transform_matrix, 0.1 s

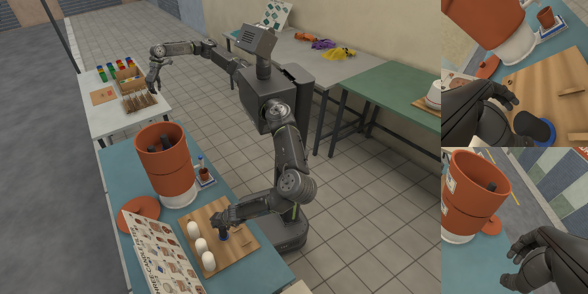R 520 -359 1185, 0 0 -100, 71 71 0, 22, tips 13 22 105, 20 57 105, 5 56 105, -8 34 56, -18 33 50. L 388 319 818, 0 0 -100, -67 74 0, 50, tips 13 -8 104, 20 -71 105, 5 -70 105, -8 -34 55, -18 -33 50. Base. Camera 456 964 1858, -13 -74 -66, -96 27 -11
right matrix: -0.708 0.706 -0.004 0.520 0.706 0.708 -0.002 -0.359 0.001 -0.005 -1.000 1.185; gripper: 0.022; thumb: 0.013 0.022 0.105; index: 0.020 0.057 0.105; middle: 0.005 0.056 0.105; ring: -0.008 0.034 0.056; little: -0.018 0.033 0.050
left matrix: -0.740 -0.673 0.003 0.388 -0.673 0.740 -0.002 0.319 -0.001 -0.004 -1.000 0.818; gripper: 0.050; thumb: 0.013 -0.008 0.104; index: 0.020 -0.071 0.105; middle: 0.005 -0.070 0.105; ring: -0.008 -0.034 0.055; little: -0.018 -0.033 0.050
base: 0.000 0.000 0.000

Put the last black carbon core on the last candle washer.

right matrix: -0.708 0.706 -0.004 0.520 0.706 0.708 -0.002 -0.359 0.002 -0.004 -1.000 1.185; thumb: 0.013 0.021 0.104; ring: -0.008 0.034 0.055; little: -0.018 0.033 0.049
left matrix: -0.740 -0.673 -0.001 0.387 -0.673 0.740 0.006 0.319 -0.004 0.005 -1.000 0.802; little: -0.017 -0.033 0.050
